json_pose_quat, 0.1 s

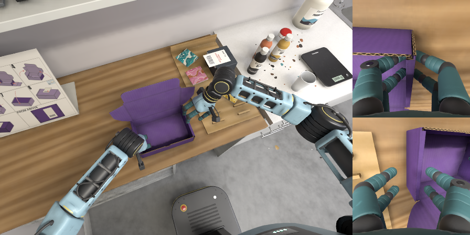R 523 -6 988, -3 37 -93, -8 92 37, 46, tips 19 -31 131, 19 31 131, -19 31 131, -19 -31 131. L 479 245 937, 21 3 -98, -8 100 2, 7, tips 19 9 128, 19 -14 128, -19 -15 131, -19 7 128. Base. Camera 276 148 1638, 37 -12 -92, -29 -96 1
{"right": {"position": [0.523, -0.006, 0.988], "rotation": [0.008, 0.040, -0.981, -0.190], "gripper": 0.046, "thumb": [0.019, -0.031, 0.131], "index": [0.019, 0.031, 0.131], "middle": [-0.019, 0.031, 0.131], "ring": [-0.019, -0.031, 0.131]}, "left": {"position": [0.479, 0.245, 0.937], "rotation": [0.104, -0.041, 0.994, 0.012], "gripper": 0.007, "thumb": [0.019, 0.009, 0.128], "index": [0.019, -0.014, 0.128], "middle": [-0.019, -0.015, 0.131], "ring": [-0.019, 0.007, 0.128]}, "base": [0.000, 0.000, 0.000]}

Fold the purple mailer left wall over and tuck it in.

{"right": {"position": [0.517, -0.007, 0.983], "rotation": [0.007, 0.032, -0.981, -0.190], "gripper": 0.047, "index": [0.019, 0.032, 0.131], "middle": [-0.019, 0.032, 0.131]}, "left": {"position": [0.479, 0.245, 0.936], "rotation": [0.104, -0.042, 0.994, 0.012], "gripper": 0.005, "thumb": [0.019, 0.008, 0.128], "middle": [-0.019, -0.014, 0.131], "ring": [-0.019, 0.006, 0.128]}}
